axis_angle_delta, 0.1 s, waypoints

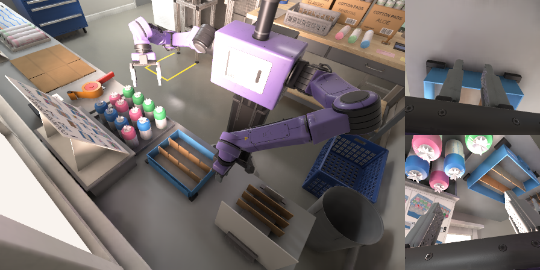R 374 -333 277, 37 37 -85, -71 70 0, 94. L 461 136 100, 0 -1 -100, 100 -6 0, 30. Base. Camera 829 268 808, -53 -35 -77, -59 81 5

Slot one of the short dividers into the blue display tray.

right position: 0.0 0.0 0.0; rotation: -0.93 0.15 -0.32 0.1
left position: 1.4 8.8 0.1; rotation: 0.97 0.20 -0.12 0.3; gripper: 2.9
